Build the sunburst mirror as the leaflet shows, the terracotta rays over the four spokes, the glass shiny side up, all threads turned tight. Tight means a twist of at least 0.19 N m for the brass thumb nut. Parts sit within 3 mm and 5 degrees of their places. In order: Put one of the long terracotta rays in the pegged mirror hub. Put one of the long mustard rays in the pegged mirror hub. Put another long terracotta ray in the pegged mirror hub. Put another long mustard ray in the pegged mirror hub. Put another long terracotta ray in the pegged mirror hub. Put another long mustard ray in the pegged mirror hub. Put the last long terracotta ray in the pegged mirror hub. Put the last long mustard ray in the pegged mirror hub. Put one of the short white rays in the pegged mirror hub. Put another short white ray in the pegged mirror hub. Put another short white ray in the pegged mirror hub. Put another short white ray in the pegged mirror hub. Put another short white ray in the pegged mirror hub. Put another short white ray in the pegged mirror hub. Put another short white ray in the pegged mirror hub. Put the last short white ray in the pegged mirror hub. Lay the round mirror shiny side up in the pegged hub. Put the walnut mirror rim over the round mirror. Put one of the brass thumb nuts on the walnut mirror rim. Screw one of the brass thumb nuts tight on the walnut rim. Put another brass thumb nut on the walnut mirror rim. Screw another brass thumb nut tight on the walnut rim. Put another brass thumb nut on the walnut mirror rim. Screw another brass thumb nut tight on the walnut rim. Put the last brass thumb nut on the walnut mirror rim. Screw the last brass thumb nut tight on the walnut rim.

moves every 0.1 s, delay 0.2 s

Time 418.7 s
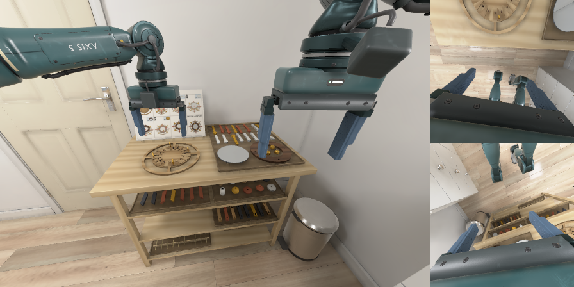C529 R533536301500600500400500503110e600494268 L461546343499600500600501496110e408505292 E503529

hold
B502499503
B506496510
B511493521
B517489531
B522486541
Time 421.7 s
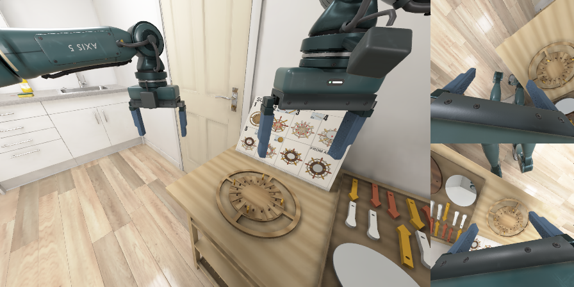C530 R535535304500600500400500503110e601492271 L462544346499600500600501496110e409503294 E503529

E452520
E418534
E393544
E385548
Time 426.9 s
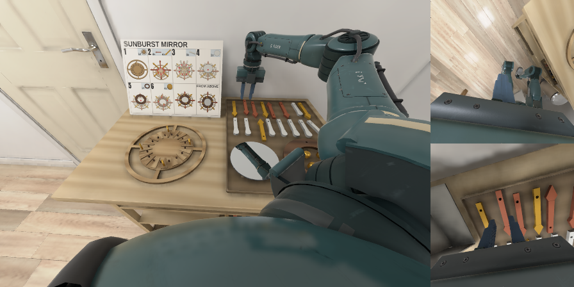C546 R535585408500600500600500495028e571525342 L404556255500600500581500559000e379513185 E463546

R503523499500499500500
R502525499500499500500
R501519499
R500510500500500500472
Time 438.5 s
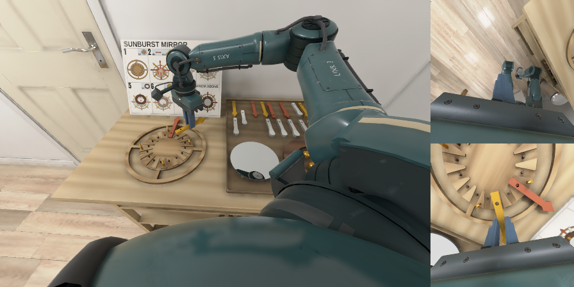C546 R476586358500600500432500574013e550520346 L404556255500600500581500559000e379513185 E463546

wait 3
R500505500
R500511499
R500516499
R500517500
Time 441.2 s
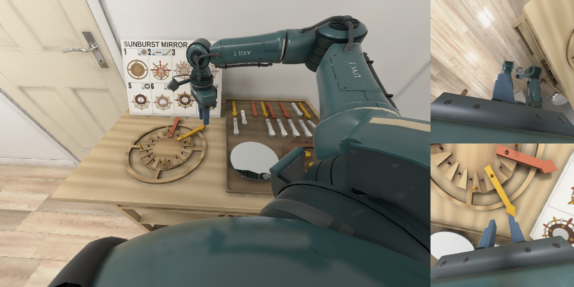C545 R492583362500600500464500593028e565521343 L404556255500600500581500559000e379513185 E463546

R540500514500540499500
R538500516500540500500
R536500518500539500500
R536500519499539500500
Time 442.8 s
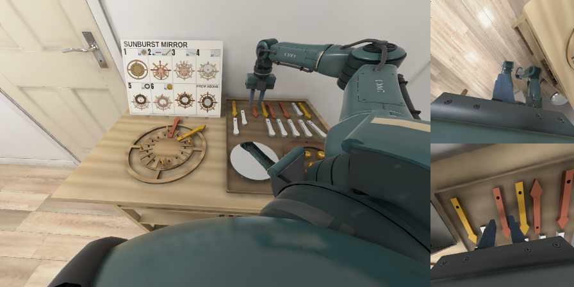C546 R545590402500600500600500497028e582529337 L404556255500600500581500559000e379513185 E463546

hold
hold
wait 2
R500504500
R500509500
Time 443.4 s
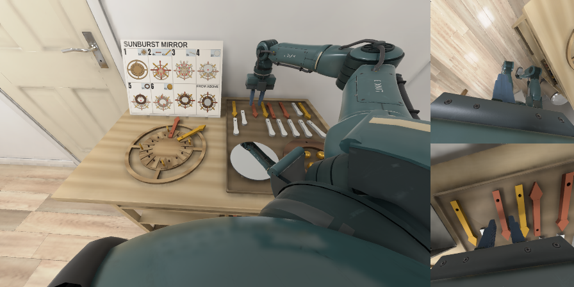C546 R546591403500600500600500497028e582529337 L404556255500600500581500559000e379513185 E463546

R500512500
R500513500
R500510500
R500505500499500501472
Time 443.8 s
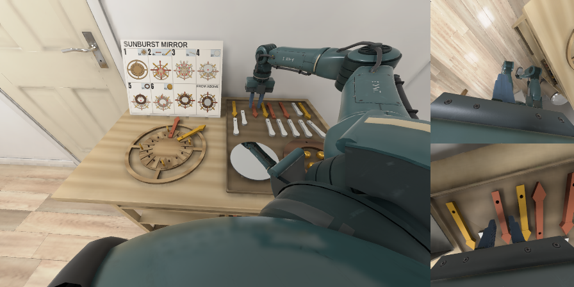C546 R546594403500600500600500497028e582530337 L404556255500600500581500559000e379513185 E463546

hold
R500500500500500500500
hold
hold
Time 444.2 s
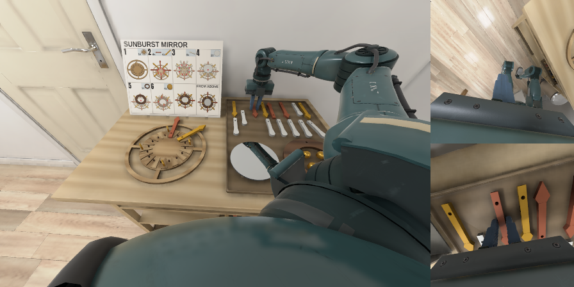C546 R546597403500600499600500497014e581531338 L404556255500600500581500559000e379513185 E463546

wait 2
R499494500
R498487498500499500500
R495476493500496500500
R491469485500492500500
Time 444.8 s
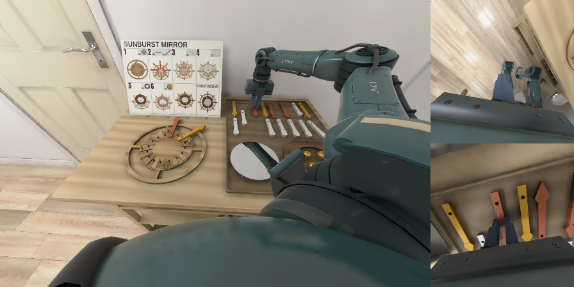C546 R545596403500600500600500497013e581531338 L404556255500600500581500559000e379513185 E463546

R480473470500484500500
R470483457500476500500
R465491451500470500500e510500493
R462497450499466500500e503496497
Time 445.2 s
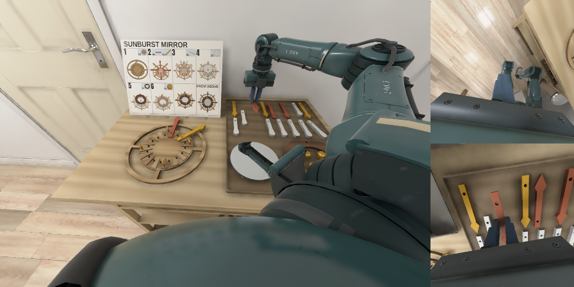C546 R540584396500600500599500511013e585529335 L404556255500600500581500559000e379513185 E463546

R459501451499463500500
R457501453500461500500
R454501454500461500500
R452501456499461500500
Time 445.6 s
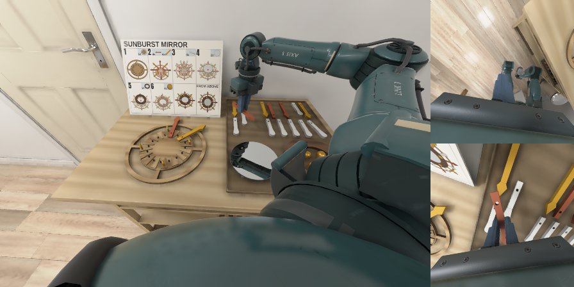C545 R524582374500600500582500557013e587528333 L404556255500600500581500559000e379513185 E463546

R451501458499463500500e467483515
R450501460499467500500e462481515
R454503463499473500500e460485514
R459506467499479501500e462489511
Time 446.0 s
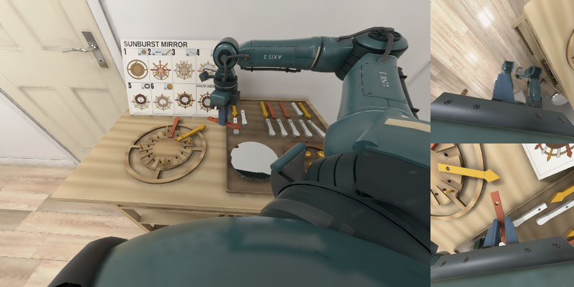C546 R504582355501600500537499593013e577523339 L404556255500600500581500559000e379513185 E463546

R469508476500488501500
R479508484500494500500
R488506491
R495504496
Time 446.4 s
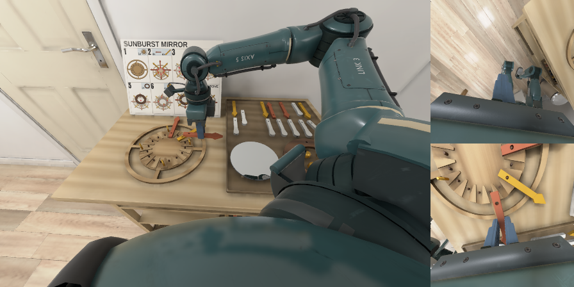C546 R486584341501600500506500600013e561517344 L404556255500600500581500559000e379513185 E463546

R498502499
hold
R500500500
hold
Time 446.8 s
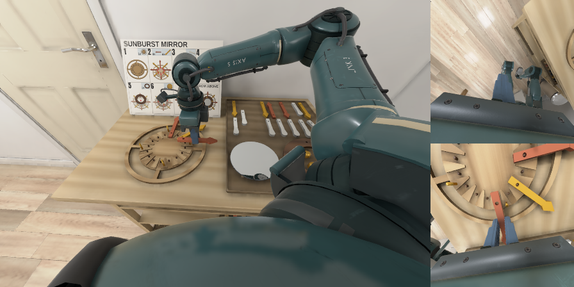C546 R483586339500600500504500600013e557517344 L404556255500600500581500559000e379513185 E463546

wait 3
R500505500
R500510500
R500515500
R499517500
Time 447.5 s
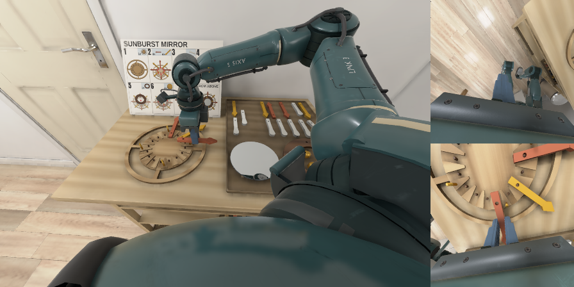C546 R483587339500600500504500600013e556518345 L404556255500600500581500559000e379513185 E463546

R499514500
R500509500
R500506500
R500505500
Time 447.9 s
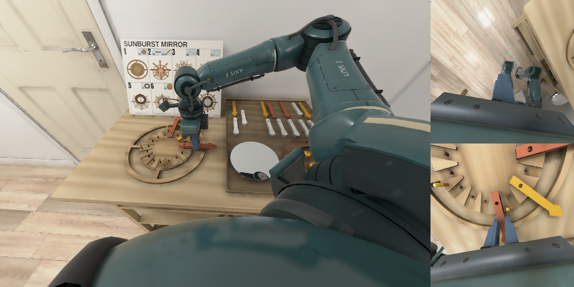C546 R483593339501600500504500600013e555520346 L404556255500600500581500559000e379513185 E463546

hold
hold
R500501500500500500515
hold
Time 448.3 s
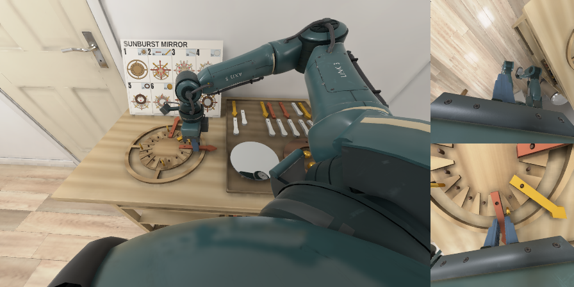C546 R483595339501600500504500600013e555521346 L404556255500600500581500559000e379513185 E463546

hold
hold
R500498500
R500493500
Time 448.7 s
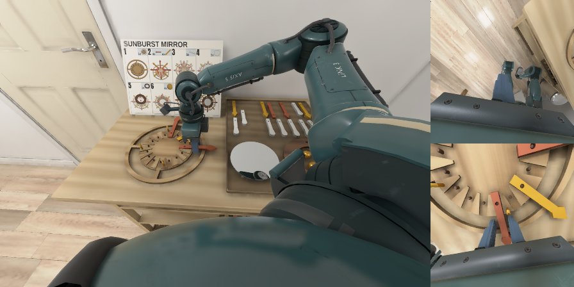C546 R483596339501600500504500600028e555521346 L404556255500600500581500559000e379513185 E463546

R501486500500501500518
R506476503500503500500
R514469508500507500500
R531476517500516500500e537496489
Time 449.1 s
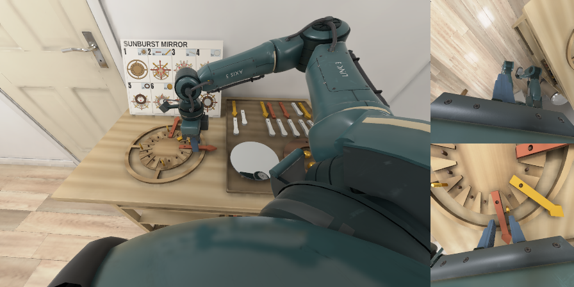C546 R483593338501600500505500600034e556520345 L404556255500600500581500559000e379513185 E463546

R548488527500525500500e549507485
R555497533500532500500e552516482
R555500535500537500500e548520480
R551500537500539500500e538519481
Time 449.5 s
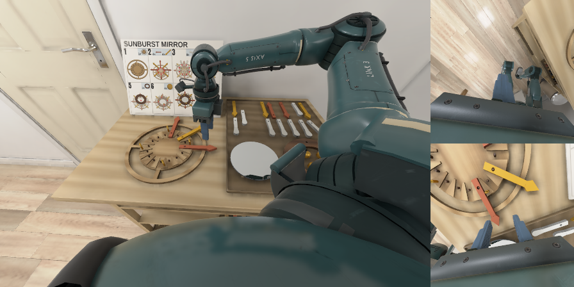C545 R496583346500600500528500596046e571520341 L404556255500600500581500559000e380513185 E463546

R547501540500540500500
R540501547500541499500
R531501554500540499500
R515503560500538499500
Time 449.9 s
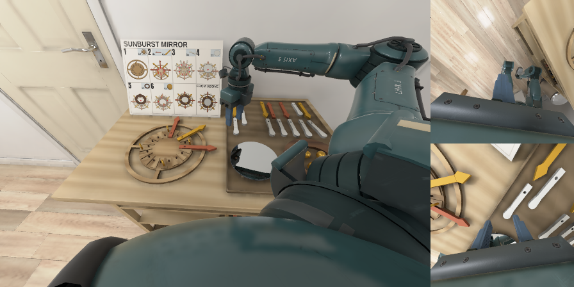C545 R518583362499600500576501565046e588528333 L404556255500600500581500559000e379513185 E463546

R500506562500534500500
R494512554501526500500e463488521
R494516543501518499500
R496514530501510499500
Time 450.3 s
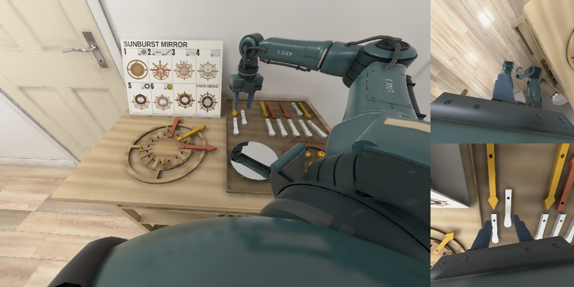C545 R526584387499600499599501513046e582527337 L404556255500600500581500559000e379513185 E463546

R497511519501504500500
R497506510
R498503505
hold
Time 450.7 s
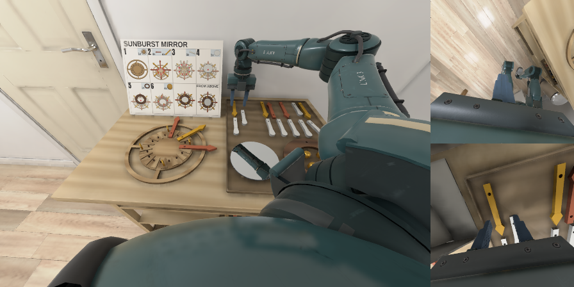C546 R525590401500600499600500495046e571526342 L404556255500600500581500559000e379513185 E463546

hold
R500501500
hold
hold
hold
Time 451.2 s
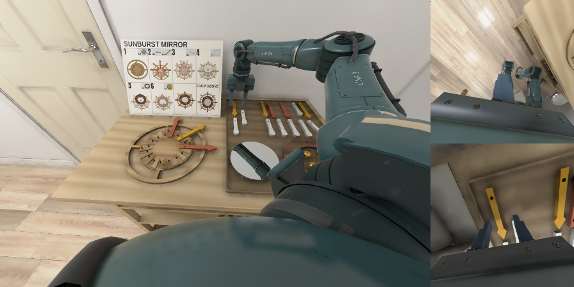C546 R525591402500600500600500495046e570526343 L404556255500600500581500559000e379513185 E463546

R500504501
R500508502
R500511502500499500500
R501512501
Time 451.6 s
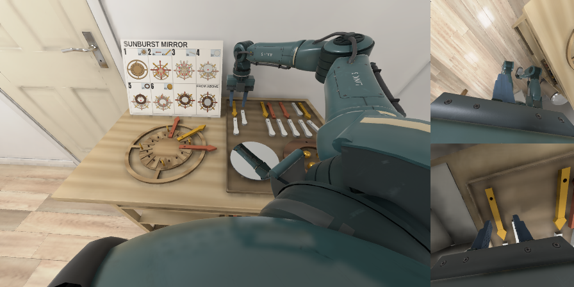C545 R525592402500600500600500495046e570526343 L404556255500600500581500559000e379513185 E463546

R501510500
R500506500500500500460
R500502500500500500460
R500500500500500500460
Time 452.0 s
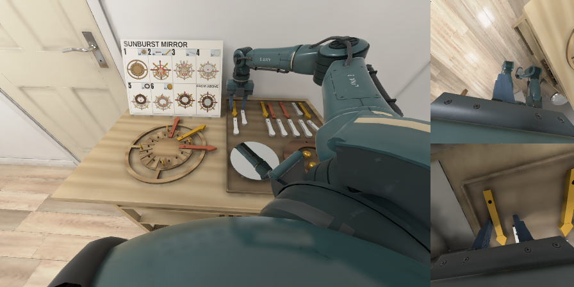C546 R525597403500600500600500496046e569528343 L404556255500600500581500559000e379513185 E463546

R500500500500500500464
hold
hold
hold
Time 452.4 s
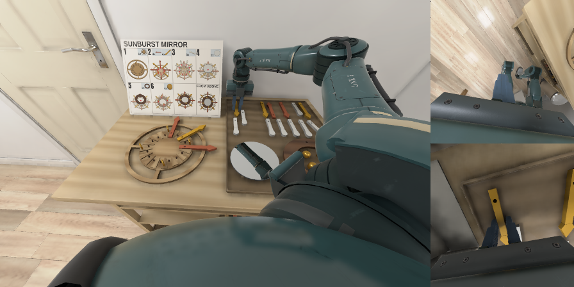C546 R525597403500600500600500496014e569528343 L404556255500600500581500559000e379513185 E463546

hold
R500499500
R500494499
R500486497
R501476492500498500500
R502469483500496500500
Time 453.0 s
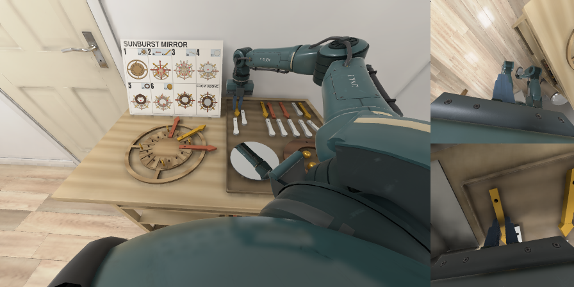C546 R525596403500600500600500496013e569528343 L404556255500600500581500559000e379513185 E463546

R503472465500493500500
R504482448500490500500
R501492439500488500500
R494498437499486499500
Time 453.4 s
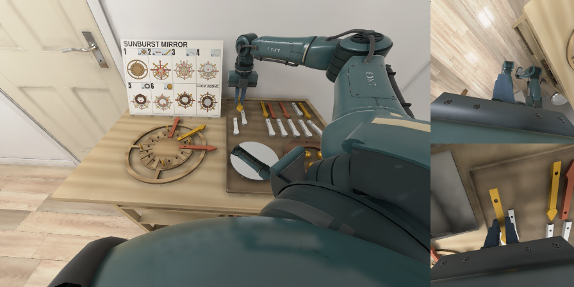C546 R526584394500600500600500502013e577525339 L404556255500600500581500559000e379513185 E463546

R483500439499485499500e513504491
R474501442499484500500e501495498
R466501446499483500500
R460501450499483500500
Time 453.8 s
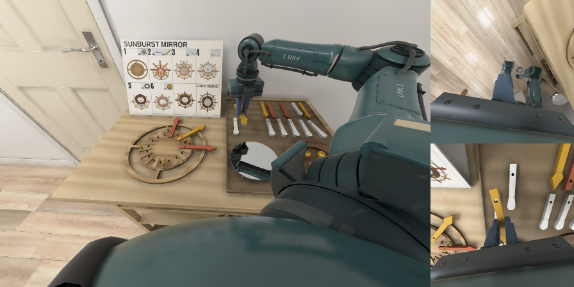C546 R523582368500600501597499523013e589529332 L404556255500600500581500559000e379513185 E463546

R455501453499483500500
R452501455499484500500
R450501457499485500500e449476518
R450501458499486500500e444476515
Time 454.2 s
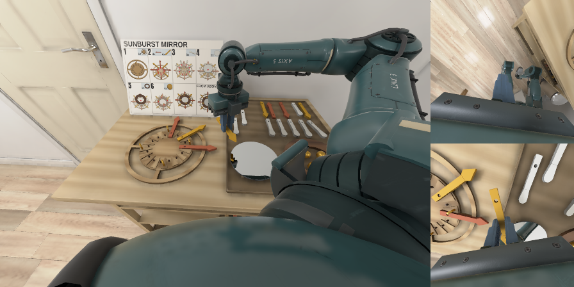C546 R506582346500600501589499547013e581523337 L404556255500600500581500559000e379513185 E463546

R454503461499489501500e446483511
R459506465499491501500e449488507
R468509473
R478509481499498500500
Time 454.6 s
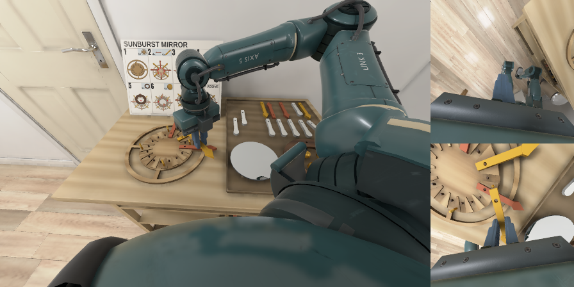C545 R486582328500600501577499563013e558513343 L404556255500600500581500559000e379513185 E463546

R488507490
R494504496
hold
hold
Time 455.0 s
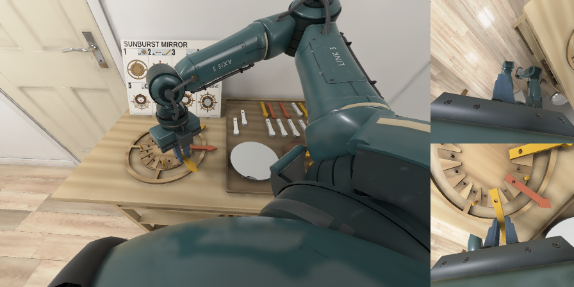C545 R476586319501600500574499567013e544512344 L404556255500600500581500559000e379513185 E463546

hold
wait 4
R499505500
R499511500
R499516501
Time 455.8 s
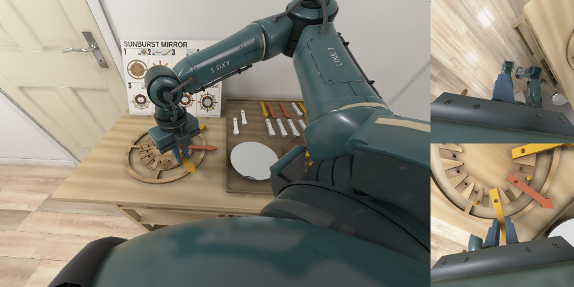C546 R475586319500600500574500567013e543512344 L404556255500600500581500559000e379513185 E463546

R500517501
R500513501
R500509500
R500506500
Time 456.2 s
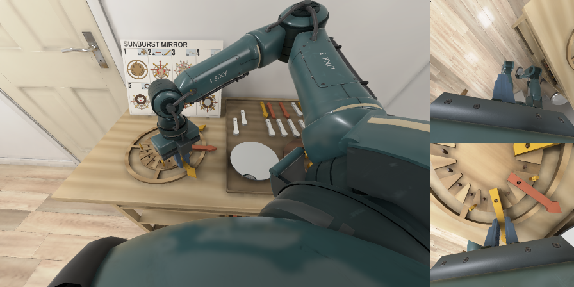C546 R475593319500600500574500567013e542515345 L404556255500600500581500559000e379513185 E463546

R500505500
R500503500
R500502500
hold
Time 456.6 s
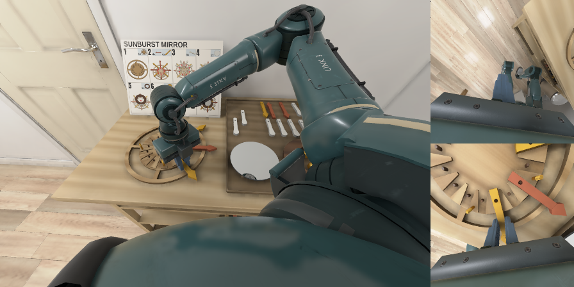C545 R475596319500600500574500567013e541516346 L404556255500600500581500559000e379513185 E463546

hold
R500500500500500500515
hold
hold
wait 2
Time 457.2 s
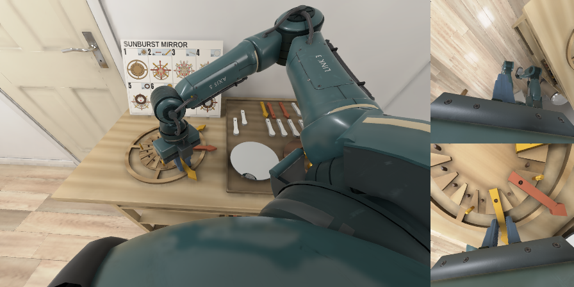C546 R475596319500600500574500567022e541516346 L404556255500600500581500559000e379513185 E463546

hold
R500496500
R500490500
R503481502
R509471506500501500500e518487495
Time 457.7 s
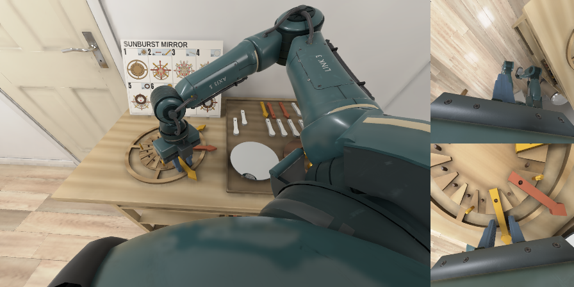C546 R475595319500600500574500567028e541516346 L404556255500600500581500559000e379513185 E463546

R521471516500503500500e534490494
R538482530500506500500e553504494
R549494539500509500500e563514491
R553499540500510500500
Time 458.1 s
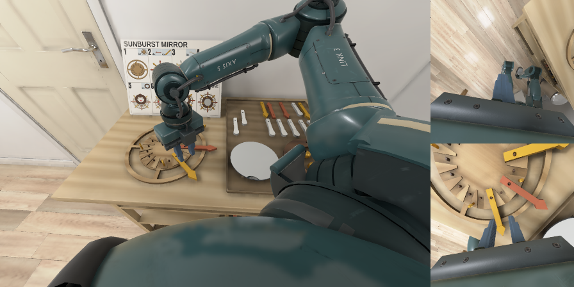C546 R479584323500600500575500566028e550512344 L404556255500600500581500559000e379513185 E463546

R553500540500511499500
R553501541500512499500
R553501542500513500500
R553501542500514499500
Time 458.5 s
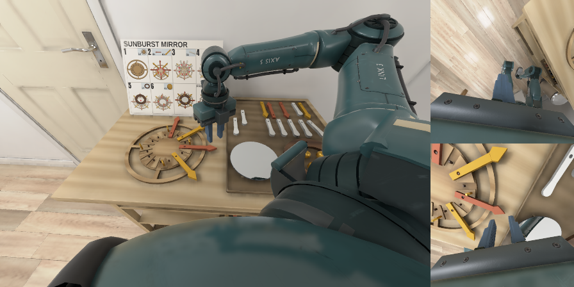C545 R501582340500600500584500554028e577521338 L404556255500600500581500559000e379513185 E463546

R553500542501514499500
R553500542501514499500
R554500542500514499500
R554500542500514499500
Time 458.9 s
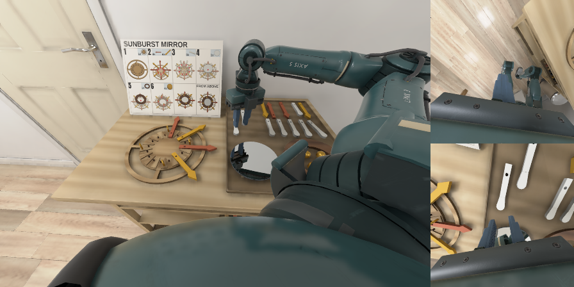C546 R525583358499600500593501536028e594533328 L404556255500600500581500559000e379513185 E463546

R553501542501513500500
R553501543501513500500
R553502543501512499500
R553505542501511499500
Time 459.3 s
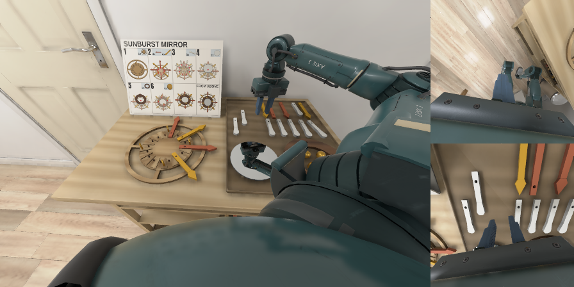C546 R548583376499600499599501516028e600539322 L404556255500600500581500559000e379513185 E463546

R548510539501509499500
R540514533501507499500
R530515525501504499500
R519513517501502499500
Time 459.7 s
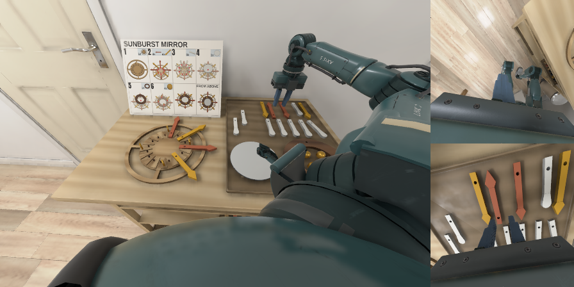C545 R570585393499600500600501499028e599538324 L404556255500600500581500559000e379513185 E463546

R510509510
R505505505
R502502502
R501501501
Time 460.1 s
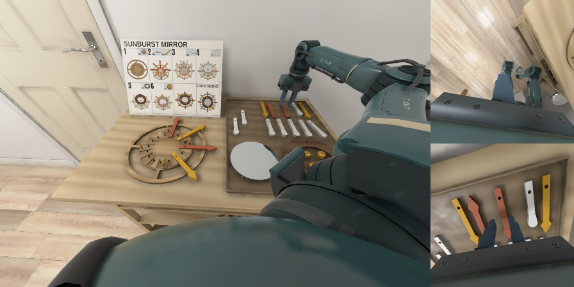C546 R580591401499600500600501495028e596536327 L404556255500600500581500559000e379513185 E463546

hold
hold
hold
hold
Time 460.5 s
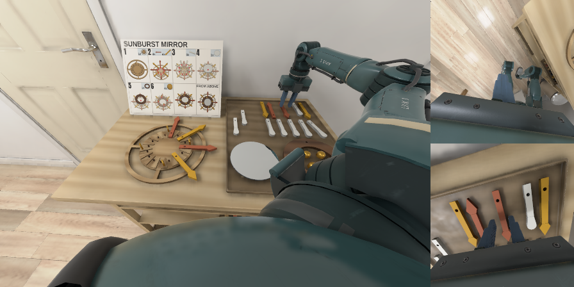C546 R581591401500600500600500495028e596536327 L404556255500600500581500559000e379513185 E463546

R500503500
R500508500500499500500
R500511500
R501511500
R501508500
R500505500500500500472
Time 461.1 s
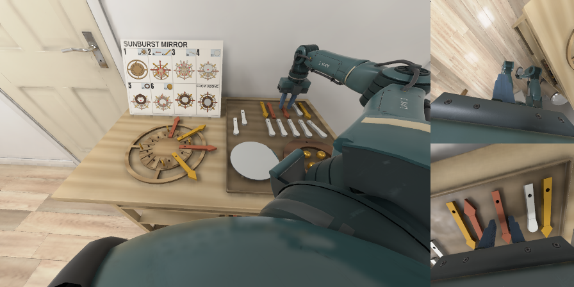C546 R581594401500600500600500496028e596537327 L404556255500600500581500559000e379513185 E463546

R500502501
hold
R500500500
R500499500
